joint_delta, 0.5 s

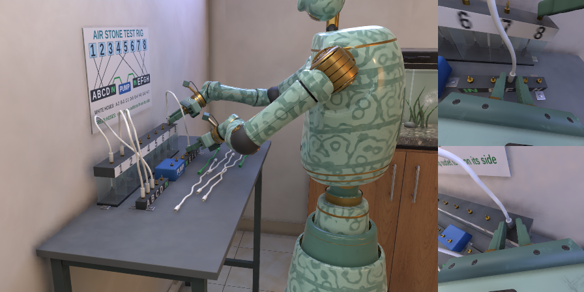R joints 54 31 -45 87 60 -50 17, 678 -131 942, 72 48 -51, 55 -83 -1, 22. L joints 57 6 -83 84 12 -79 101, 576 -67 848, 85 -17 -49, -20 -98 0, 22. Torso joints 308. Base. Camera 116 1405 1304, 22 -93 -28, -97 -23 0

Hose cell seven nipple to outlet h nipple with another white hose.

R489529505546508478523500 L498513496540520467507500 B500500500
